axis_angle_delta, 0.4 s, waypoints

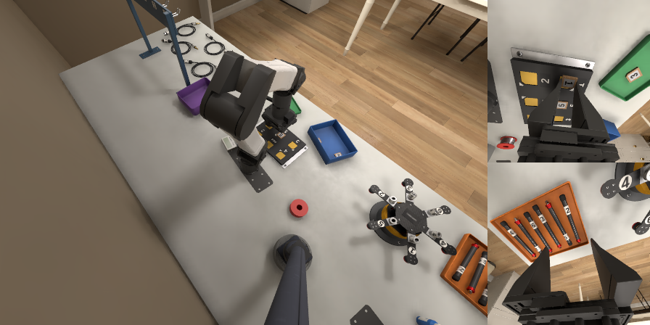R 398 -294 120, 4 2 -100, 4 100 2, 75. L 222 404 30, 8 -2 -100, 99 13 8, 24. Camera -125 53 625, 25 38 -89, 84 -55 0

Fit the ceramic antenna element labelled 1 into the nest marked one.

right position: 0.0 0.0 0.0
left position: -0.2 -0.5 -0.2; rotation: 0.51 -0.84 -0.19 1.8; gripper: 2.1
